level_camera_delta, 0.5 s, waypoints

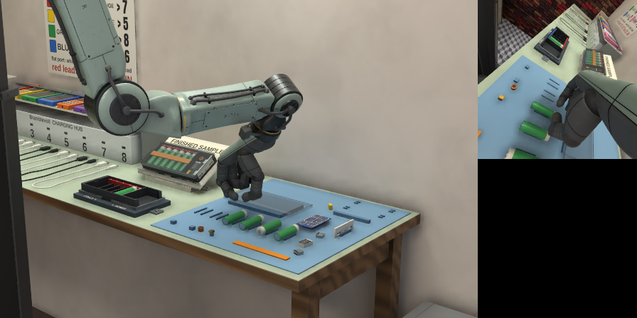R 6 555 1592, 9 99 -8, -69 12 72, 5, tips 22 39 129, 24 74 131, 8 52 89, -13 48 80. Camera 596, 0 28 96, 100 0 0

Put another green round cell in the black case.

R489523491500500500503t500498500i500502499m500500500r500500500
